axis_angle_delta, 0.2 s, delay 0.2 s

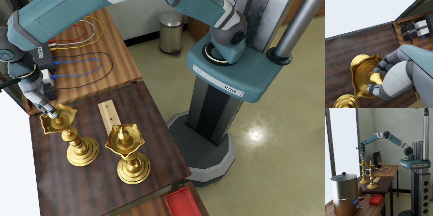R 610 -260 301, -2 60 -80, 3 -80 -60, 25, tips 16 26 124, 21 66 125, 4 67 125. Base. Camera 670 217 855, -43 -35 -83, -64 77 1

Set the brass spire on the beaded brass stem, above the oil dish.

position: -0.2 0.0 0.1; rotation: 0.00 0.01 -1.00 51.7; gripper: 1.0; thumb: 0.1 0.9 -0.2; index: 0.0 -0.7 -0.2; middle: 0.1 -0.5 -0.1
base: 0.0 0.0 0.0
